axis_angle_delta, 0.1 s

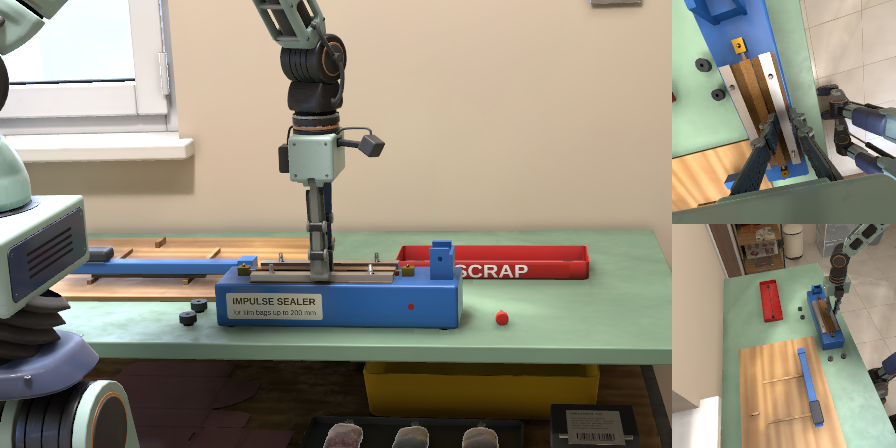R 356 -333 92, 0 1 -100, -100 1 0, 20. Base. Camera -1110 -613 504, 96 17 -23, 16 -99 -5

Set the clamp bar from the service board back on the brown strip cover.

position: 0.3 0.7 2.3; rotation: 0.00 0.00 -1.00 4.5
base: 0.0 0.0 0.0
